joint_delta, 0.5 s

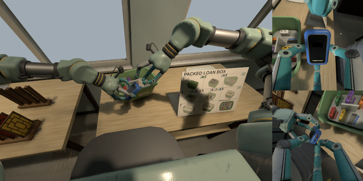R joints 108 50 -93 117 -81 72 -46, 425 -98 1091, 0 57 -82, 0 -82 -57, 23, tips 0 -39 147, 8 5 146, -9 5 147. L joints 104 37 -109 121 -83 34 -76, 413 -21 1016, -1 -73 -68, -78 -42 46, 63, tips 0 40 146, 34 -21 146, -32 -20 146. Torso joints 361. Base. Head -9 49. Camera 103 -12 1393, 65 -10 -76, -15 -99 0

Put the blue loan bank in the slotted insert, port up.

R501500500500500501501499t500500500i500501500m500500500 L442521572477540497344485t500483495i479517492m518511494 B500500500
